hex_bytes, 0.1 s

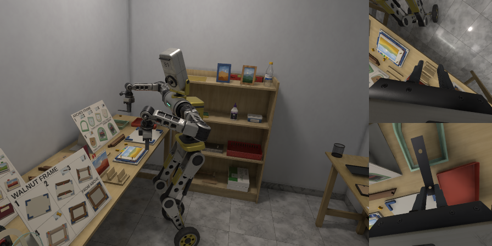R -439 688 2128, -1 100 0, 25 0 97, 21. L -170 608 1284, -4 96 26, 14 26 -96, 36. Base. Camera 846, 2 34 94, 100 -6 0

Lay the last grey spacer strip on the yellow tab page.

76E6EB7FE7FB8067E7FFF800800800800800800AC8800800800
